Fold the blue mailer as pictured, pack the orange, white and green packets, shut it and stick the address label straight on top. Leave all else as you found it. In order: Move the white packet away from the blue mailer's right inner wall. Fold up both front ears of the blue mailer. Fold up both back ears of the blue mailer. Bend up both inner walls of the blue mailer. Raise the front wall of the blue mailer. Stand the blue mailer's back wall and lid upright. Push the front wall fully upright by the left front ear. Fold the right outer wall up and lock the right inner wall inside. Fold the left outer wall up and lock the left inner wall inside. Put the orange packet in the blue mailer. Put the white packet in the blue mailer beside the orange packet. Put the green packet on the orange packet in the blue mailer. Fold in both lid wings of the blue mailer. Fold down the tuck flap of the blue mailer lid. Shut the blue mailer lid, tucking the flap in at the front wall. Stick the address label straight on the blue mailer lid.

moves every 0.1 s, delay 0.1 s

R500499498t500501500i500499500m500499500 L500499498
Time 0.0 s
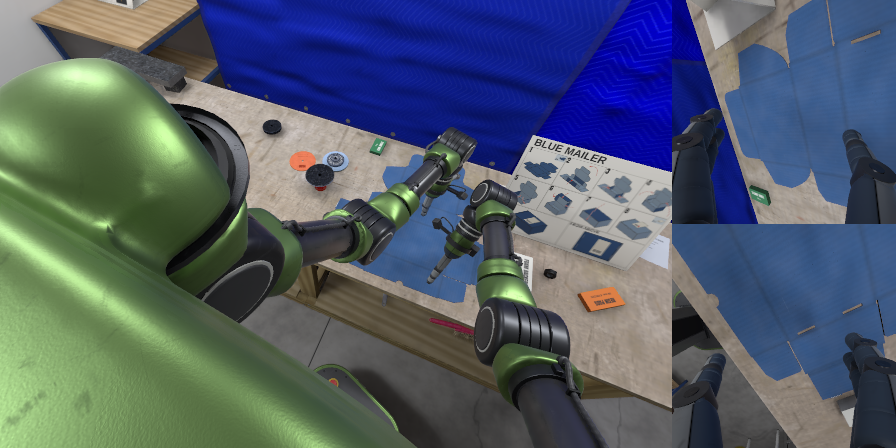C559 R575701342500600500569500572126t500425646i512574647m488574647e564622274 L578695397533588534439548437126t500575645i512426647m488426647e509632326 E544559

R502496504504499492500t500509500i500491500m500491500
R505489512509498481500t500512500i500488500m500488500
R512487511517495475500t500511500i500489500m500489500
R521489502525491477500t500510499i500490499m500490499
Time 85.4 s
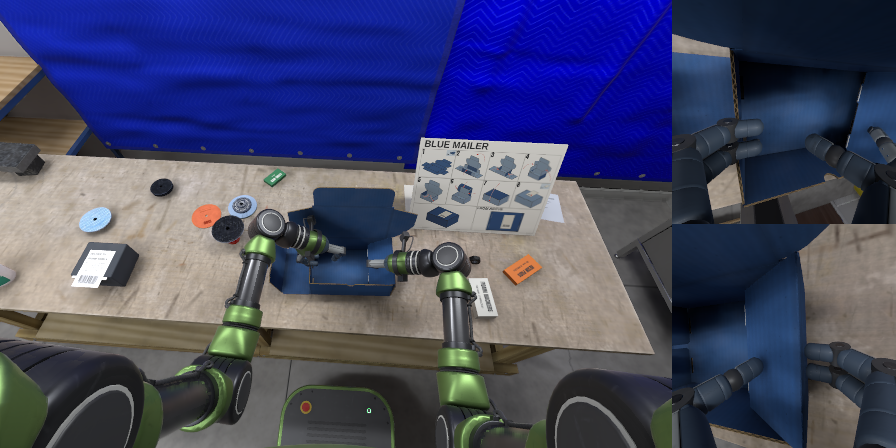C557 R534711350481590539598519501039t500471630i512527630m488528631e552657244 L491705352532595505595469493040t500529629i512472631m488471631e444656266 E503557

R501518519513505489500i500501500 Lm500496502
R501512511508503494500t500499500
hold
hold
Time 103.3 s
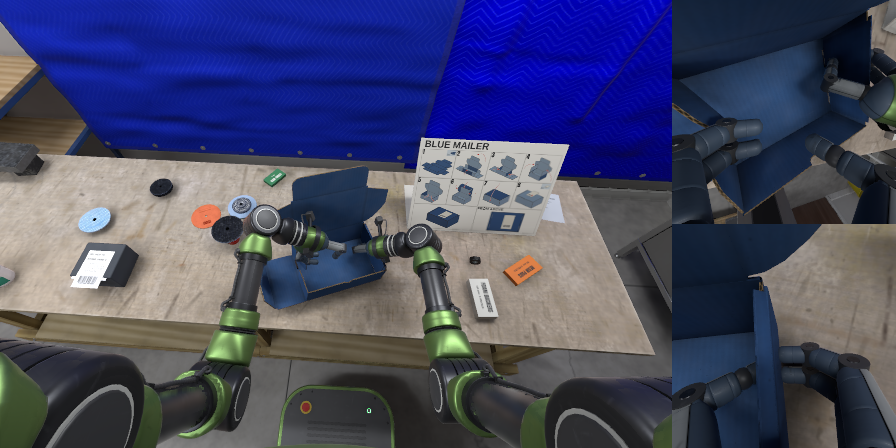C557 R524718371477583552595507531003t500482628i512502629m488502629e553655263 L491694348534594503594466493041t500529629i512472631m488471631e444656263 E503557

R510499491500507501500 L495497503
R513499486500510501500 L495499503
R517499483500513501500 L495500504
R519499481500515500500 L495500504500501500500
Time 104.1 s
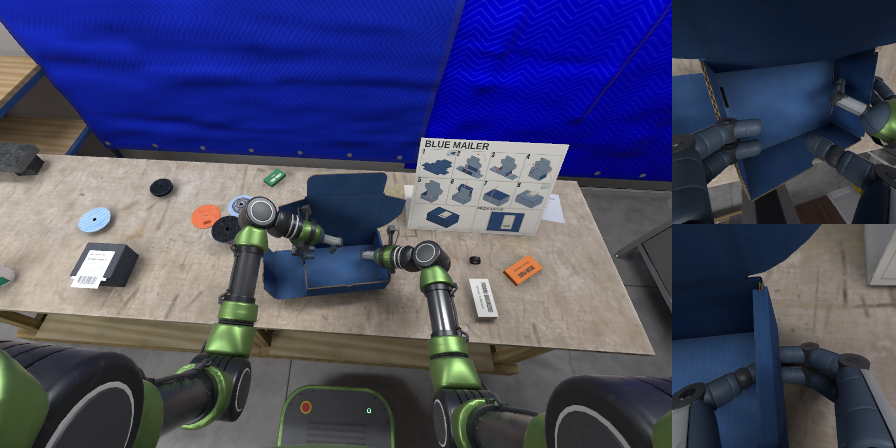C557 R533718363490583555599507508003t500482628i512502629m488502629e553657247 L488693351534594503594466492041t500529629i512472631m488471631e444656266 E503557

R510499488500509500500 L495500504
R506499492 L496500503
hold
hold
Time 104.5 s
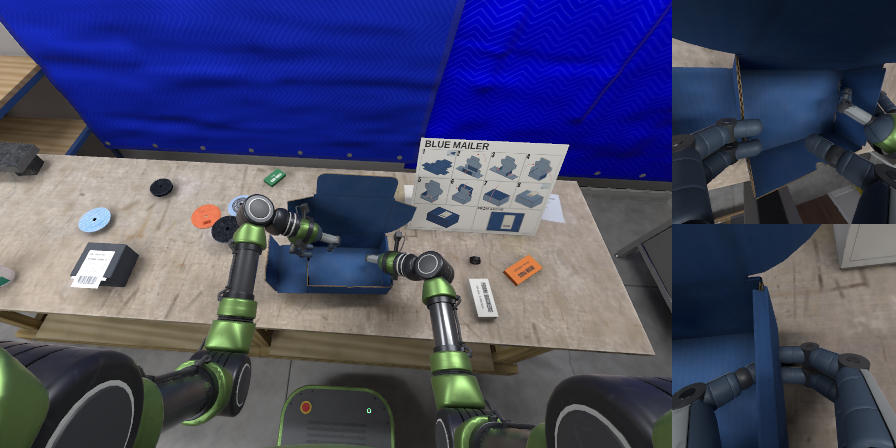C557 R536718360495583556600507499003t500482628i512502629m488502629e553657243 L487693353534594502594466491041t500529629i512472631m488471631e444656267 E503557

R501499498
hold
L500499499
hold
Rt500515492i500486488m500486488
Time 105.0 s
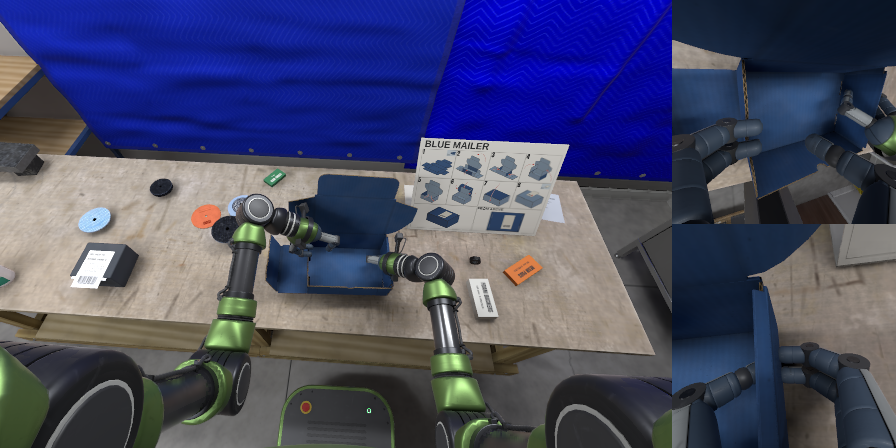C557 R536718359496583556600507498003t500482628i512502629m488502629e552657242 L487694353534594502594466491041t500529629i512472631m488471631e444656267 E503557

hold
L500498498
hold
hold
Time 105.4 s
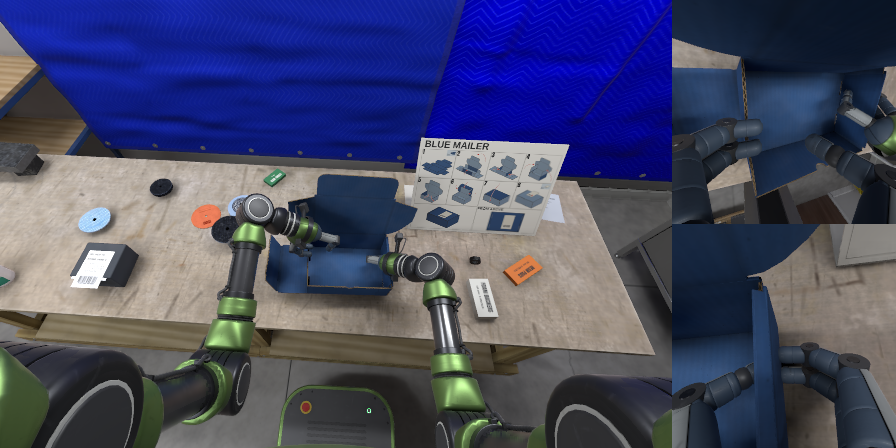C557 R537718359496583556600507498003t500481628i512502629m488502629e552657242 L487693353534594502594466491041t500529629i512472631m488471631e444656267 E503557

hold
hold
R499499499500500498500
R498499499500500496500
R497499499500500493500
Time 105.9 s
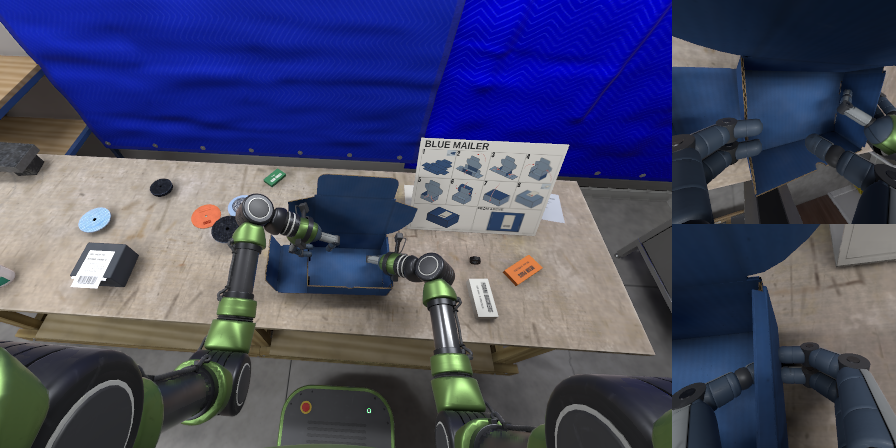C557 R536718359496583556600506498003t500481628i512502629m488502629e552657242 L487693353534594502594466491041t500529629i512472631m488471631e444656267 E503557

R497499499500500492500
hold
Rt500515493i500485487m500485487
hold
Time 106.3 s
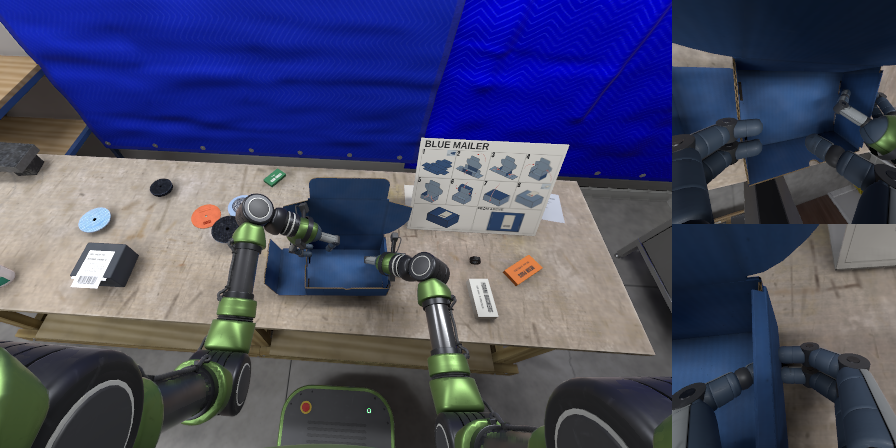C557 R536718359503583556600498498003t500481628i512502629m488502629e553657242 L487693353534594502594466491041t500529629i512472631m488471631e444656267 E503557

hold
hold
Rt500511495i500487489m500487489 L498509495500497499500
Rt500508498i500489491m500489491 L497518491500494498500
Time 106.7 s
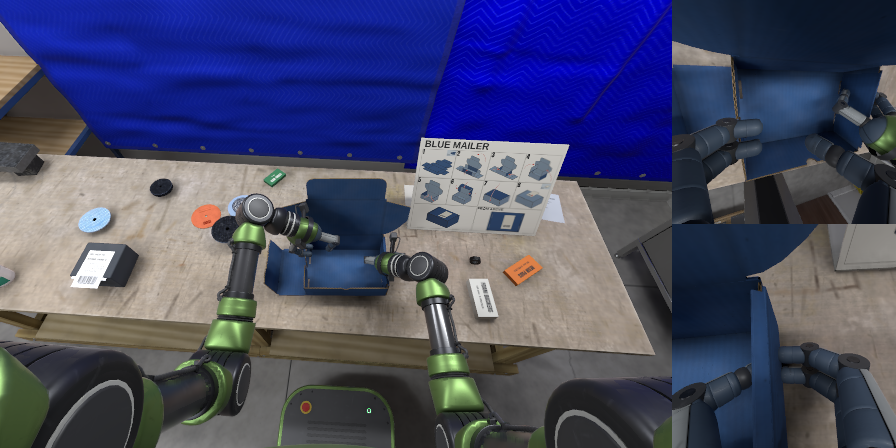C557 R536718359503583556600498498004t500481629i512502629m488502629e553657242 L487693353534594502594466491041t500529629i512472631m488471631e444656267 E503557

Rt500507498i500490492m500490492 L497524490500493498500
Rt500506498i500492493m500491493 L498523492
Rm500492493 L499521495
Rt500505498i500493494m500493494 L499519498
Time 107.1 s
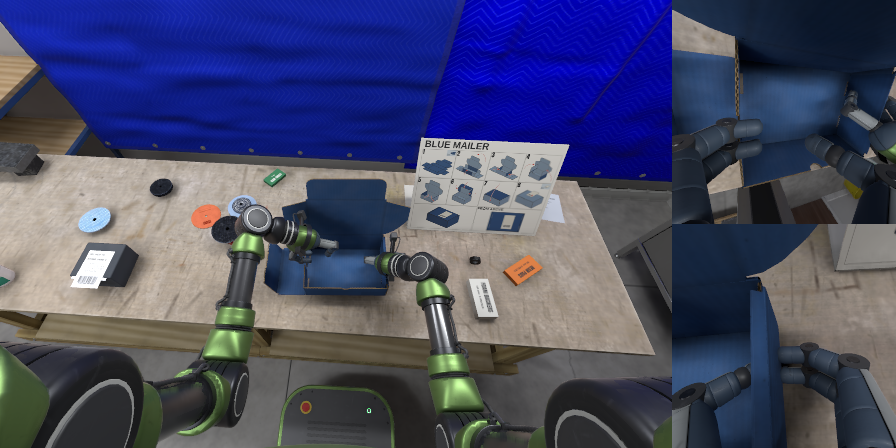C557 R536718359503583556600498498004t500480630i512502628m488502628e553657242 L486699351536593504593464497041t500529629i512472631m488471631e443656263 E503557

L500518499
L500516499
Rt500505498i500494494m500494494 L500515499
L500516498
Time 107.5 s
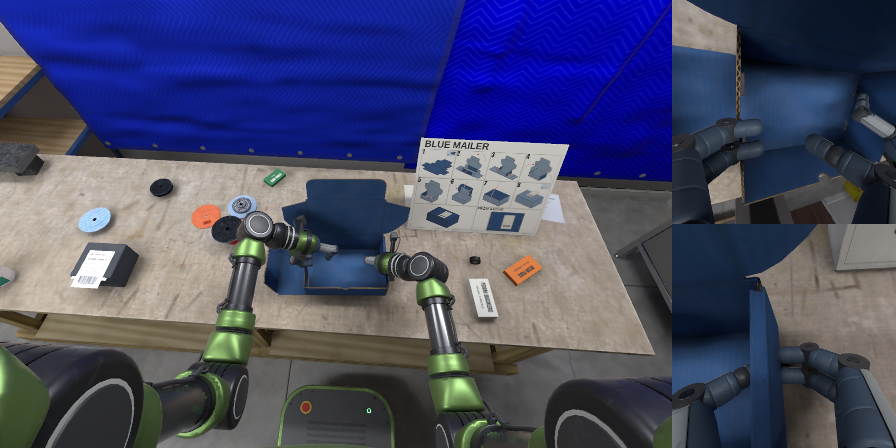C557 R536718359503583556600498498004t500480629i512502628m488502628e552657242 L486704351536593505593465497038t500529629i512473630m488475629e443656263 E503557

L500515497i500499501m500496503
Ri500494495 Li500497503m500494504
Rm500494495 Li500495504m500493505
Li500493505m500491505
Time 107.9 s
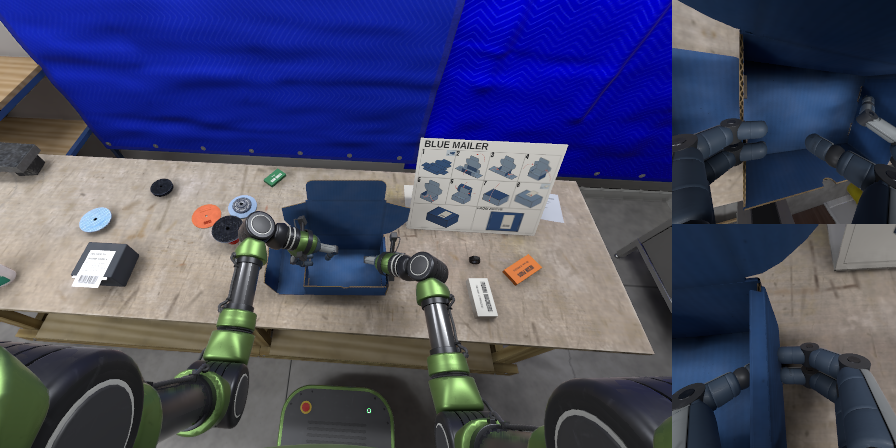C557 R536718360503583556600498498005t500480629i512502628m488502628e552657243 L486705352533594506594467497035t500529629i512477627m488477628e443656264 E503557

Rt500504499 Li500492505m500490505
Li500491506m500490506
Li500490506m500489506
Li500490506m500489506
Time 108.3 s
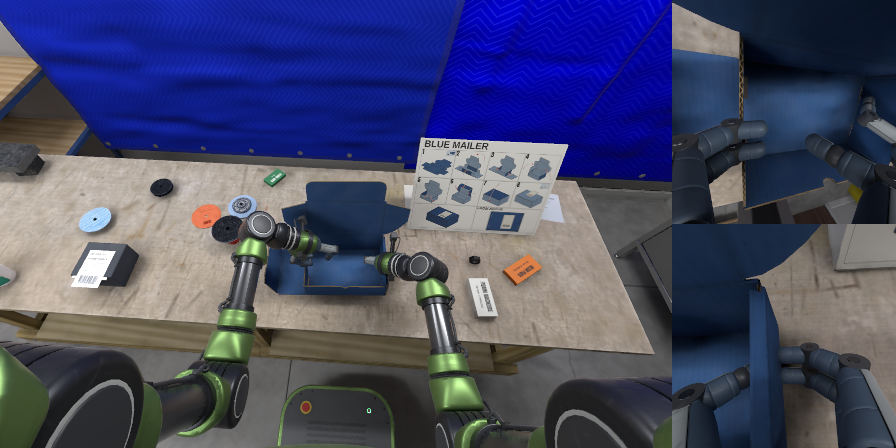C557 R536718360503583556600498498005t500480629i512502628m488502628e552657243 L486705352533594506594467497036t500529629i512476629m488475629e443656264 E503557

R500500501 Li500490505
R499500502 Li500490505m500489505
Li500490505
L501514496m500490505
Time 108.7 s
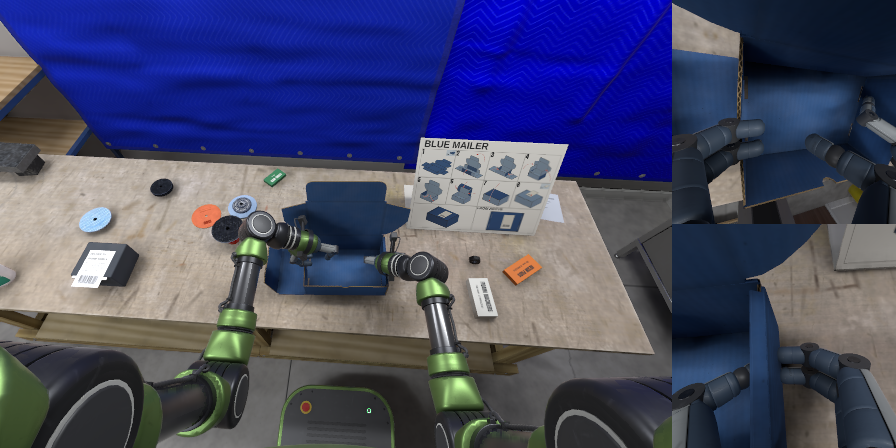C557 R536718360503583556600498498005t500480629i512502628m488502628e552657244 L486705352533594506595468497039t500529629i512473631m488473630e443656264 E503557

hold
hold
hold
Li500494503m500493504
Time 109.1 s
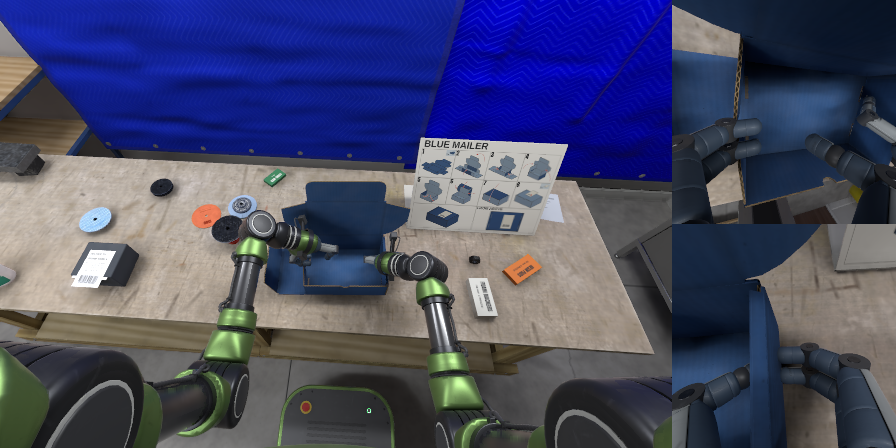C557 R536718360503583556600498498005t500480629i512502628m488502628e552657244 L485705352532595506595468497042t500529629i512470632m488470632e443656264 E503557

Li500495503m500494503
Rt500503499i500496497m500496497 Lm500495503
R497499500t500501500i500499500m500499500 Li500496503
R494499500t500499500i500501500m500501500 Li500497503m500496503
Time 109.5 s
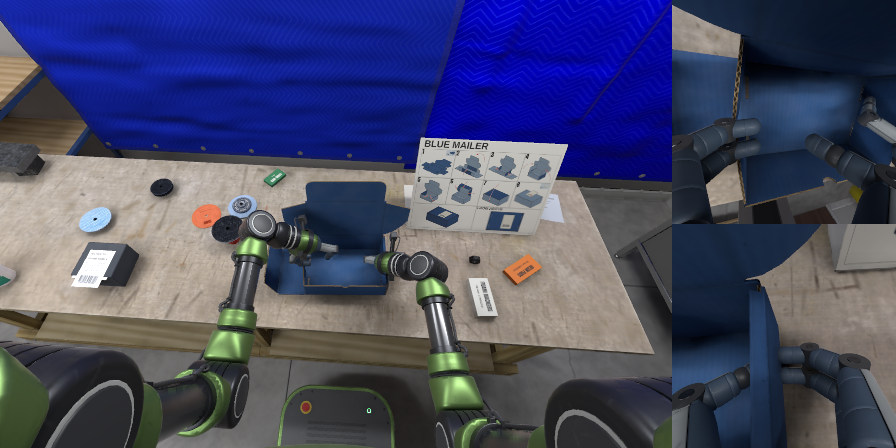C557 R536718360503583556600498498005t500480629i512502628m488502628e552657244 L485705352532595506595468497042t500529629i512470632m488470632e443656264 E503557

R492499500500501500500t500497500i500502500m500502500
R492500500500501499500i500502499m500502499 Li500498502m500497502
R493500500t500498500 Li500498502
Rt500499500i500498498m500498498 Li500498502m500497502
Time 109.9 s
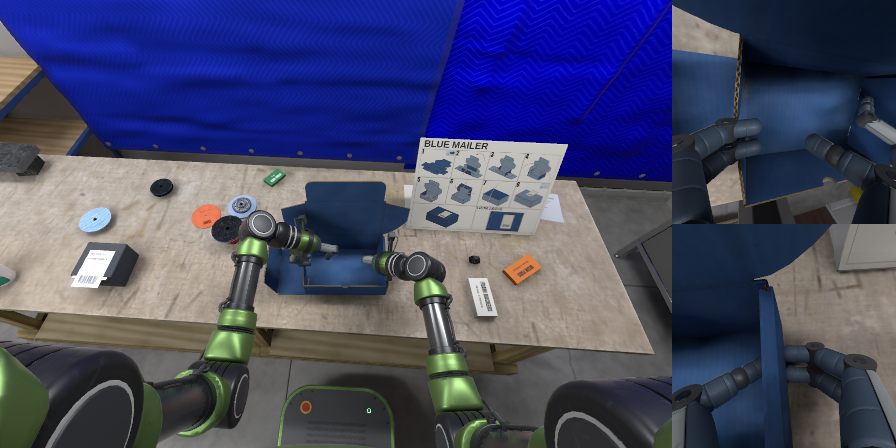C557 R534717360504583556600498497014t500477629i512508630m488508630e552657244 L485705352532595506595468497041t500529629i512472631m488471631e443656264 E503557

Rt500499500i500497497m500496497
Ri500495497
Rm500495497
Ri500494496m500494496
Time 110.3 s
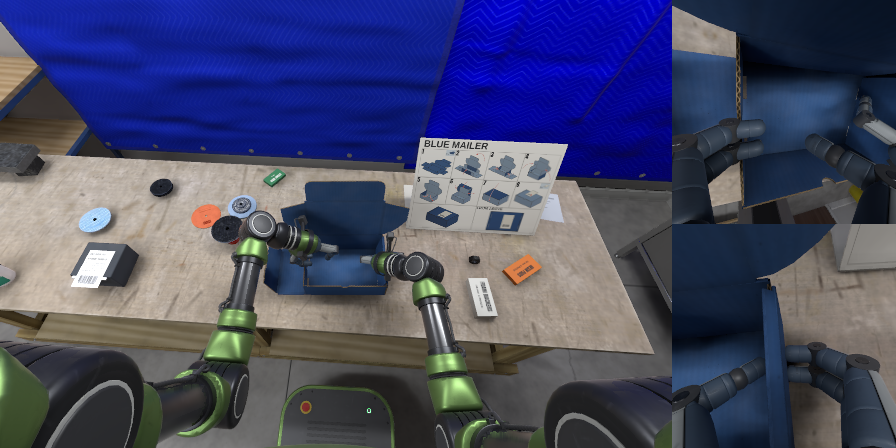C557 R533717360504583556600497497015t500476629i512508630m488508630e552657243 L486705352532594506595468497038t500529629i512474630m488473630e443656264 E503557

Li500493504m500494504
Ri500494496m500494496
Rm500494496 Li500492504m500493504
Ri500494496m500494496 Li500491504m500492504
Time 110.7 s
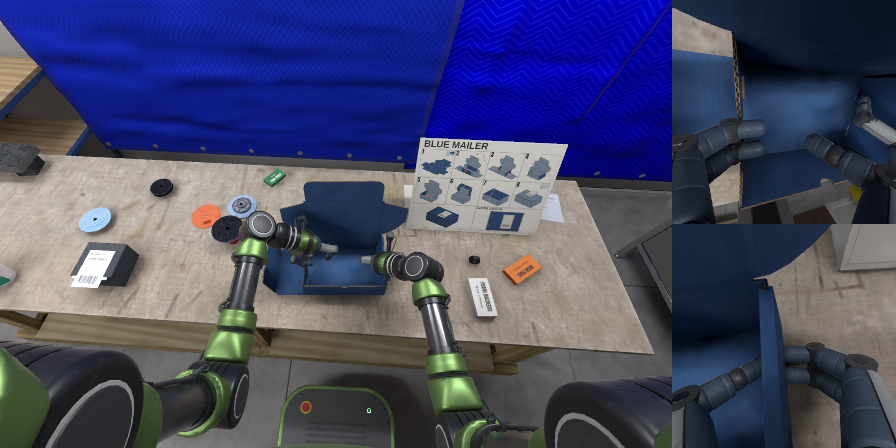C557 R533717360504583556600497497013t500476629i512506628m488506628e552657243 L486705352533594506595468497037t500529629i512475630m488475630e443656264 E503557

Lm500491504
Rt500501500 Li500490504m500491504
hold
Ri500499499m500498499 Lm500490504
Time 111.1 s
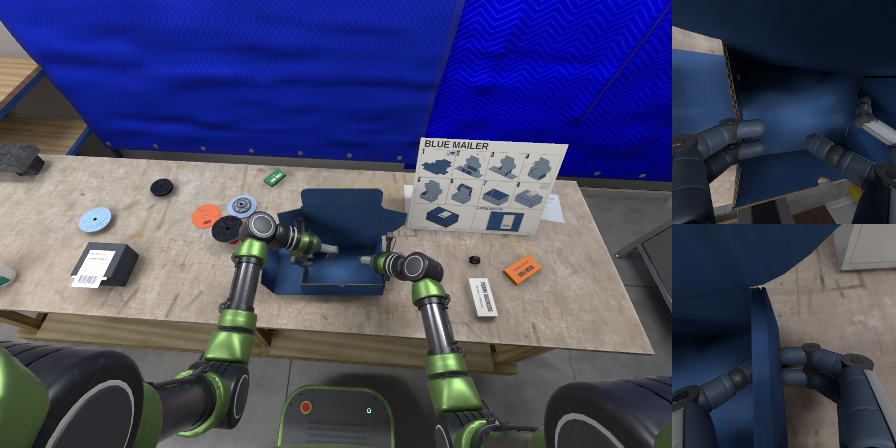C557 R533717360504583556600497497010t500476629i512503626m488503626e552657243 L486705352533594506594467497038t500529629i512474630m488474631e443656264 E503557

Rm500499499 Li500490504
R499500500500501499500t500502499i500503503m500503503
R499500500500502498500t500504499i500502503m500502503
R499502500500502497500 Li500490504m500490503
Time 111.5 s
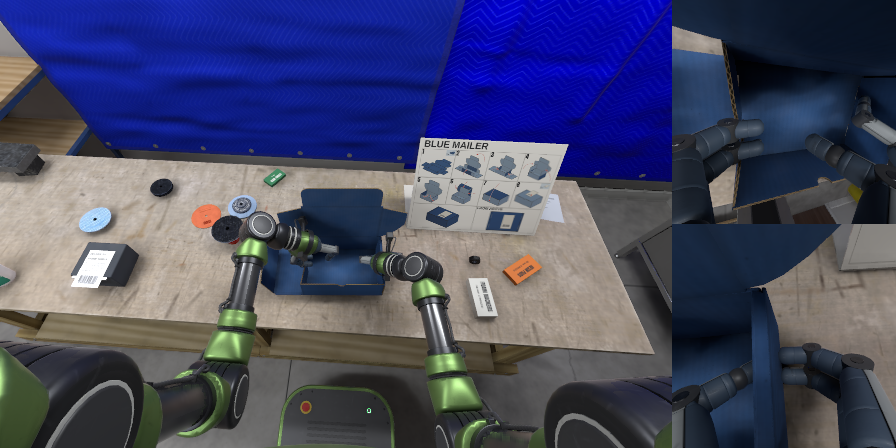C557 R533717360505583556600497496011t500477629i512504628m488505628e552657243 L486705352533594506594467497039t500529629i512473630m488473631e443656264 E503557

R499505500 Li500490505
R499508500500501498500t500503498i500499500m500499500
R498511500502502498500t500503499
R498512500503502497500 Lm500491503
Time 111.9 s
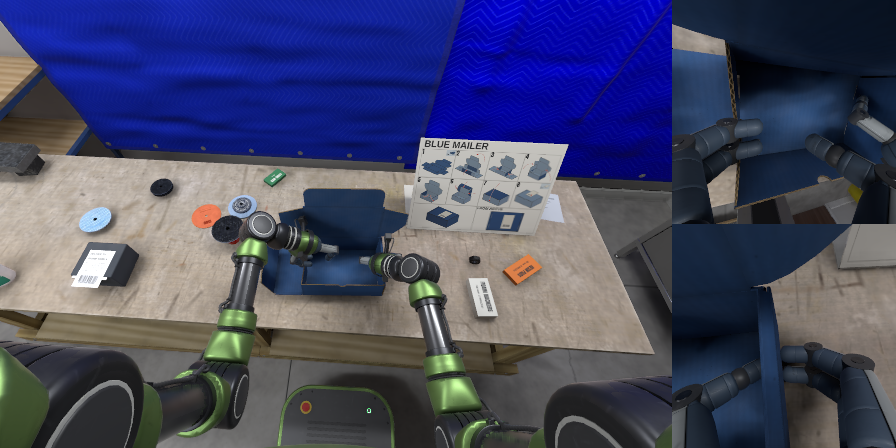C557 R533719360507582556600494495009t500479629i512505629m488505629e552657243 L486705352533594506594467497040t500529629i512472631m488472631e443656264 E503557

R497514500504503496500 Li500492504
R496515500504503496500i500498500m500498500 Lm500492503
R496515500503502496500t500502499 Li500493503
Li500494503m500493503
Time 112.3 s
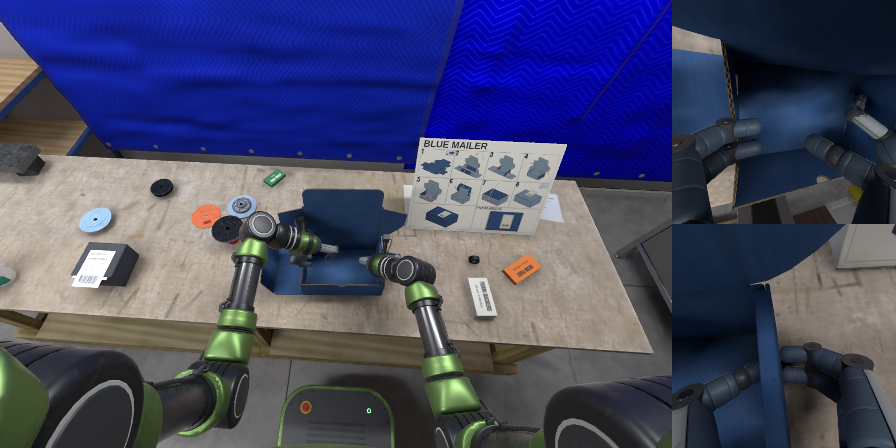C557 R532719361511581557599492492007t500480628i512504629m488504629e552657244 L486705353533594506594467497041t500529629i512470632m488471631e443656265 E503557

R498514500503501497500 Li500494502
hold
Li500495502
Lm500494503
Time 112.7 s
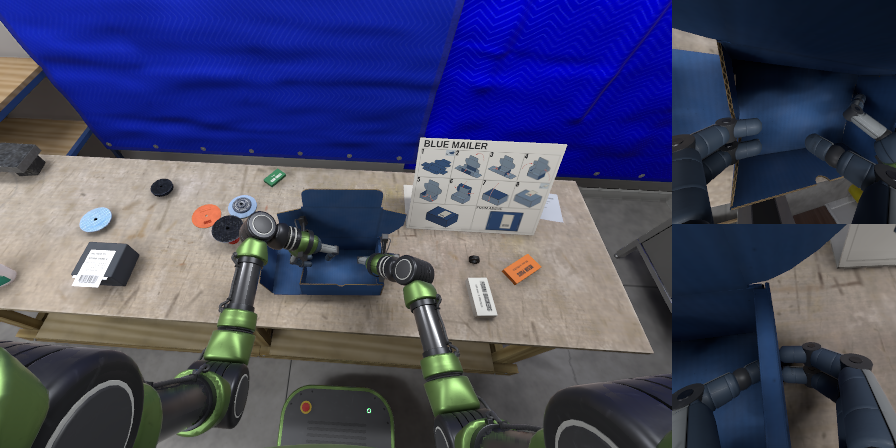C557 R532720361511582557599492493006t500480628i512504629m488504629e552657244 L486705353533594506594467497041t500529629i512471632m488471631e443657265 E503557

Li500495502
Li500496502
hold
R499514500504502497500t500501500 Li500496502
R499516500504503496500t500500501i500499500m500499500
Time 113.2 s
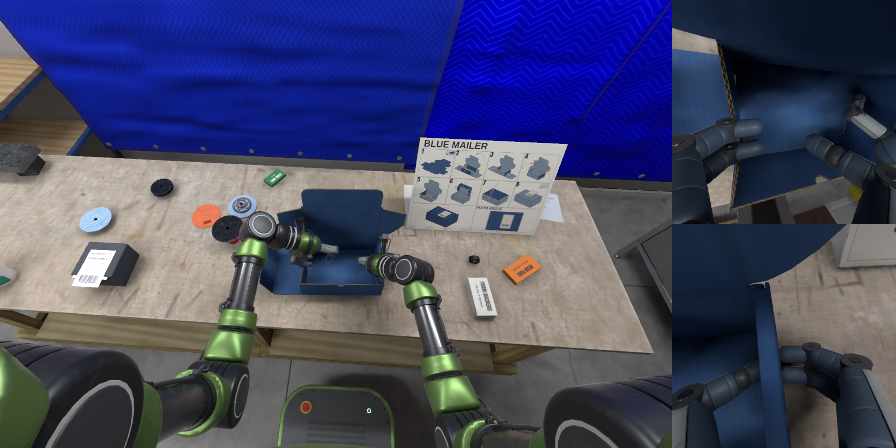C557 R532719361511582557599492493006t500480628i512504629m488504629e552657244 L486705353533594506594467497040t500529629i512471631m488472631e443657265 E503557

R499517500504503495500t500498500i500502500m500502500 Li500496501
Rt500497500i500503500m500503500
Rt500496499i500505500m500505500
Rt500491500i500513501m500513501
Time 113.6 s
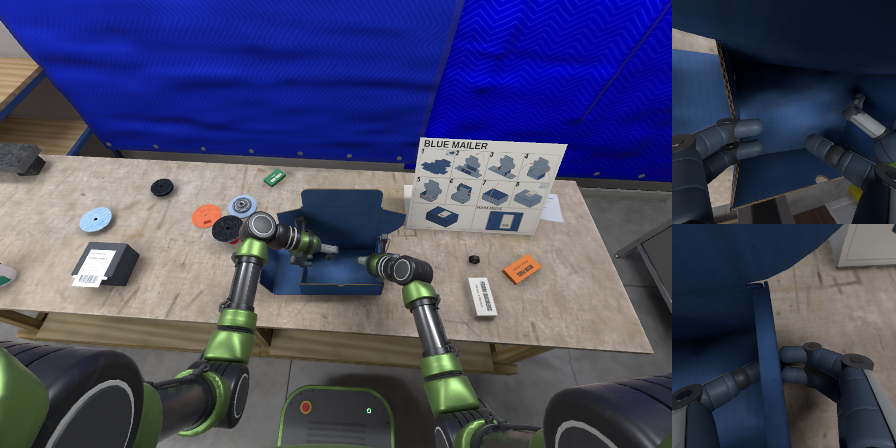C557 R532720361513582556599490491010t500478628i512505629m488506629e552657245 L486705353533594506594467497040t500529629i512472631m488472631e443656265 E503557

Rt500488504i500520501m500520501
Rt500492502i500519501m500518501
Rt500498501m500512501
Rt500503499
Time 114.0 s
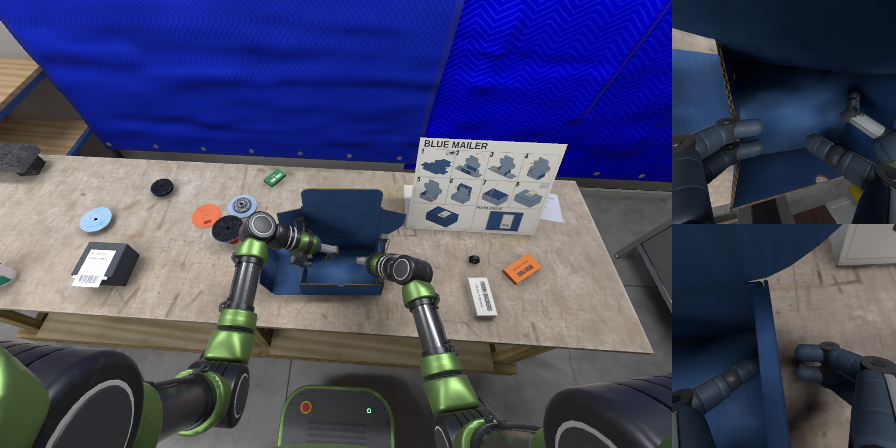C557 R532720361513582556599490491039t500467631i512524630m488524630e552657245 L486705353533594506594467497040t500529629i512472631m488473631e443656265 E503557

Rm500503500
Li500497502
hold
R499515500t500505499i500495500m500495500 L499507498m500493504
R499513500m500495500 L499499498
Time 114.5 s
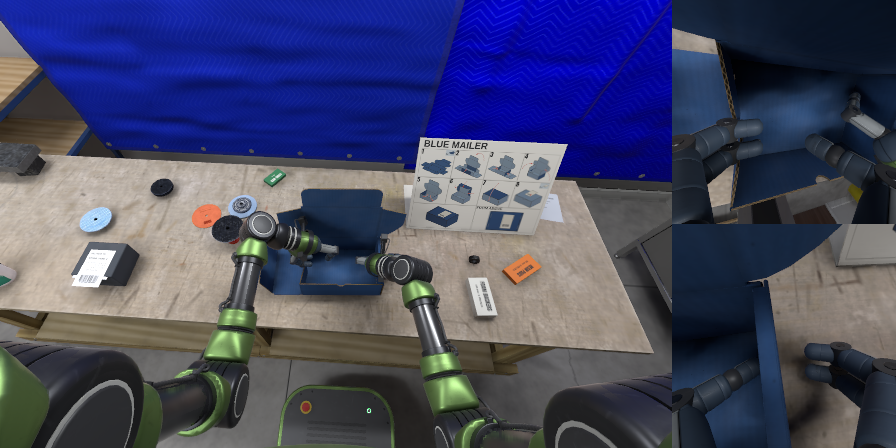C557 R532720361513582556599490491040t500470630i512528630m488528630e552657245 L486705353533594506594467497040t500529629i512472631m488473631e443656265 E503557

Rt500505500m500495500 L495485498
Rt500505500i500495500m500495500 L488469499499500498500
Rt500505500i500495500m500495500 L475460497500500501500i500501499m500498500
Rt500502500m500495500 L460464491500500505500i500502498m500504497
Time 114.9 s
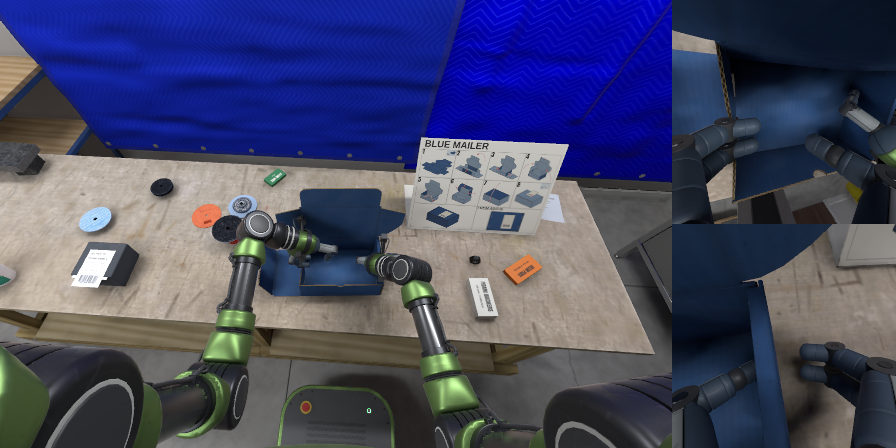C557 R533720360514582556599489491028t500477629i512522630m488522630e553657243 L484700351535594505594466497044t500529629i512469633m488466634e443657263 E503557

Rt500499500i500495500m500495500 L447476485501500508500i500503498m500505497
Ri500496500m500495500 L439486481501500510500m500505497
Ri500496500m500495500 L435495482501499511500
Ri500495500m500495500 L434503485502499510500
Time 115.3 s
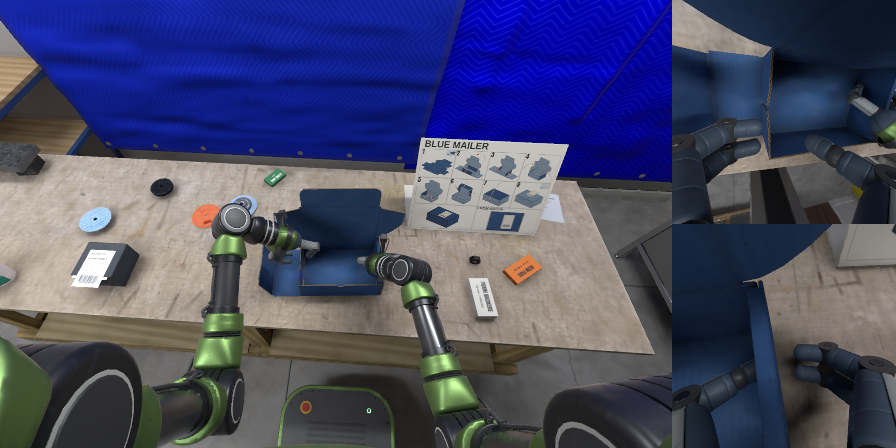C557 R532720360514582556599489491023t500476630i512516630m488516630e553657244 L468692347527596506596473497041t500529629i512472631m488471631e442657259 E503557

Rm500495500 L433510489503499509500
Ri500495500m500495500 L433516494504500507500
Ri500495500m500495500 L433519496504500506500
Ri500495500m500495500 L433521498504500506500
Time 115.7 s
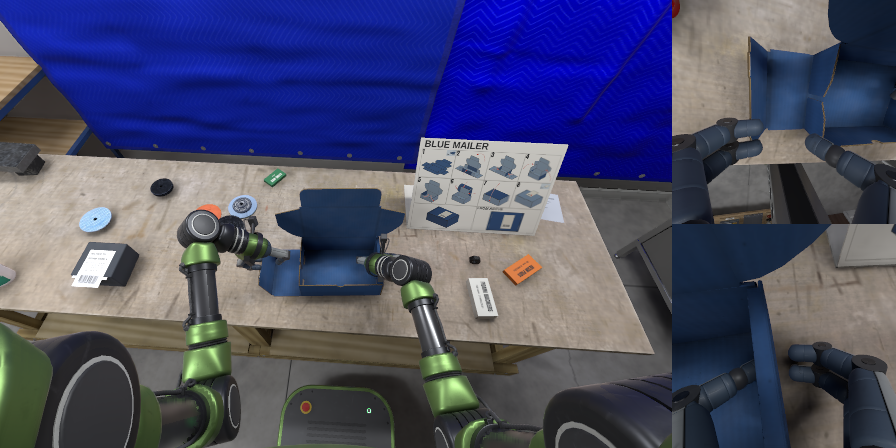C557 R533720360514582556599489490018t500476630i512511630m488510631e553657244 L448695344519598510598481497040t500529629i512472631m488472630e441657257 E503557

Ri500495500m500495500 L444518498503499505500
Ri500495500m500496500 L463512499
Rt500502499i500500499m500499499
Rt500508496i500497497m500497497
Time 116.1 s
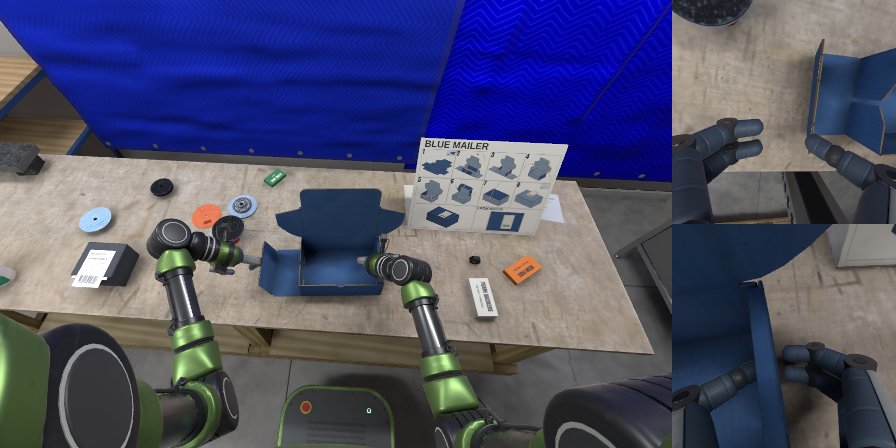C557 R533720360514582556599489491013t500476630i512506630m488505631e553657244 L432700343515598513599485497040t500529629i512472631m488472630e440657258 E503557

Rt500514493i500494495m500493495
Rt500517490i500491494m500491494
Ri500493496
Rt500515491i500492496m500491495
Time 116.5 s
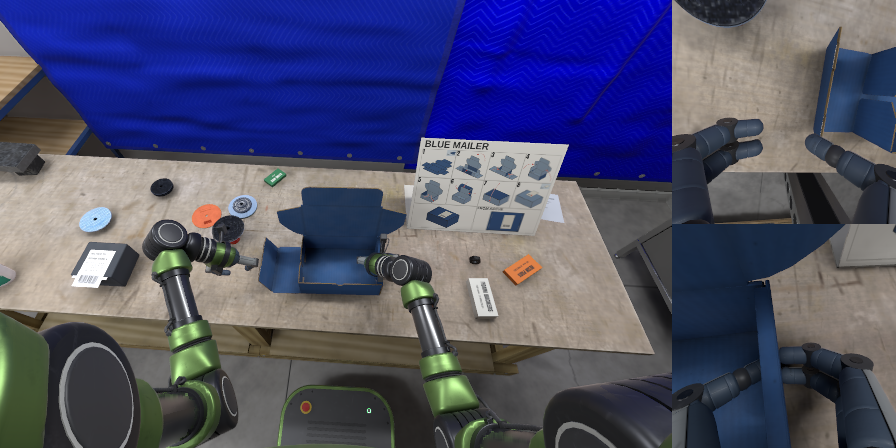C557 R532720360514582556599489491004t500481628i512503627m488502628e553657244 L430700343514598513599486497040t500529629i512472631m488472630e439657258 E503557

hold
L502501502
Rm500491495
Ri500492496
hold
L501501501
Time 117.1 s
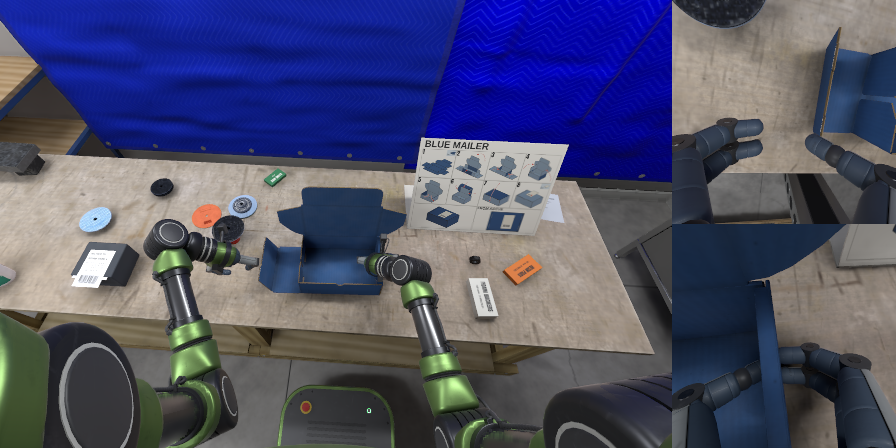C557 R533720360514582556599489490004t500481628i512502628m488502628e553657244 L431700344514598513599486497040t500529629i512472631m488472630e439657258 E503557

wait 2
L509513504498501499500
L518525507496502497500
L528533507494503495500
L535534506493503494500
